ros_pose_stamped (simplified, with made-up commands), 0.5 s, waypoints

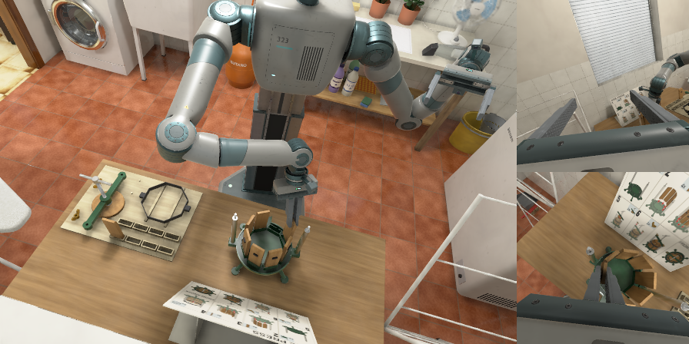R 532 52 225, 36 12 -93, 32 -95 0, 11. L 322 433 605, 87 -48 -7, -49 -86 -16, 128. Base. Camera 1039 -125 1148, -60 4 -80, -7 99 11
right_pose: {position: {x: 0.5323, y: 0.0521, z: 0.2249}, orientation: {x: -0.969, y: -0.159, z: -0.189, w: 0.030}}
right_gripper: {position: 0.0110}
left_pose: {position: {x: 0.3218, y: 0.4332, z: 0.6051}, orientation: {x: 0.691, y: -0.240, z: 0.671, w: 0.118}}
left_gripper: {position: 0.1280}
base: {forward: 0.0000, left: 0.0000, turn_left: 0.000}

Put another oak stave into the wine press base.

right_pose: {position: {x: 0.5312, y: 0.0509, z: 0.2135}, orientation: {x: -0.968, y: -0.159, z: -0.190, w: 0.030}}
right_gripper: {position: 0.0000}
left_pose: {position: {x: 0.3217, y: 0.4330, z: 0.6051}, orientation: {x: 0.691, y: -0.240, z: 0.672, w: 0.117}}
base: {forward: 0.0000, left: 0.0001, turn_left: 0.000}
